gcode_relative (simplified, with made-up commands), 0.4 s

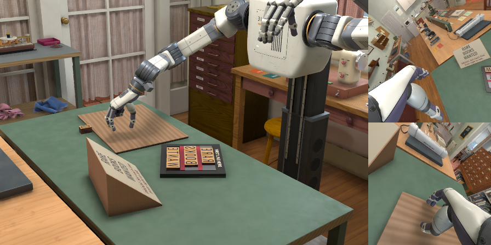R 596 -275 69, 0 0 -100, 94 -35 0, 51, tips 15 14 124, 24 80 126, 7 80 125, -10 40 65, -21 39 59. L 478 347 500, 0 0 -100, -100 0 0, 96, tips 15 12 123, 21 -106 124, 4 -106 125, -13 -107 122, -28 -104 102. Base. Camera 1408 1172 744, -56 -74 -37, -80 60 1

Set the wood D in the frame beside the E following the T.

T1 G91 G1 X33.3 Y-84.4 Z-3.5 A0.0 B0.5 C6.0 S51.4
